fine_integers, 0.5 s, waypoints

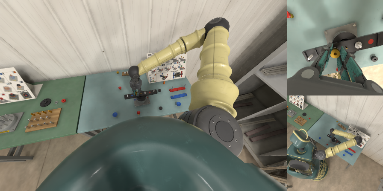R 543 -249 128, 0 0 -100, -78 -62 0, 24. Base. Head -33 57. Camera 109 -39 804, 46 -30 -83, -54 -84 0
54331,-24863,12823,-28264,13696,-49,2431,0,0,0,-5733,9880

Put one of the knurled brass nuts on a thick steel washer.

54356,-24921,13188,-27600,14975,-29,0,0,0,0,-5717,9877
